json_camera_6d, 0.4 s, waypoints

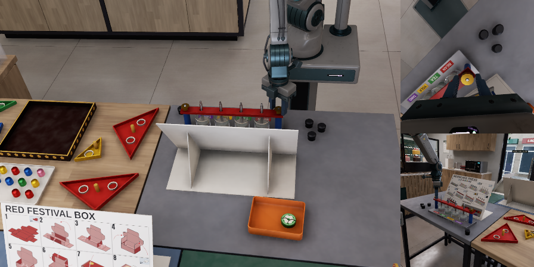R 270 -86 1609, 11 71 70, 69 45 -56, 39. Base. Camera 1202, -10 -71 -69
{"arm": {"position": [0.270, -0.086, 1.609], "rotation": [0.715, -0.543, 0.440, 0.691, 0.454, -0.563], "gripper": 0.039}, "base": [0.000, 0.000, 0.000]}

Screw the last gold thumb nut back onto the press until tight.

{"arm": {"position": [0.270, -0.087, 1.609], "rotation": [0.938, -0.303, 0.167, 0.330, 0.636, -0.698], "gripper": 0.000}, "base": [0.000, 0.000, 0.000]}
